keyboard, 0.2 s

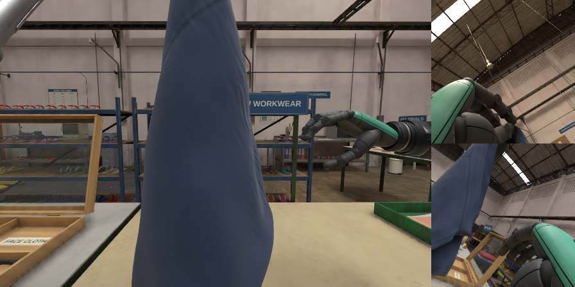R 207 46 362, -83 56 3, -55 -82 16, 51, tips 15 14 125, 21 79 125, 4 80 126, -12 80 122, -28 83 109. L -30 -308 252, 97 18 -13, -18 98 3, 0, tips 18 -46 122, 26 -56 126, 4 -51 124, -12 -48 122, -27 -50 109. Base. Head 0 -14. Camera 363, 0 10 100, 100 0 0

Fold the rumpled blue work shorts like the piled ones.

R> a6 r2 w2 k7
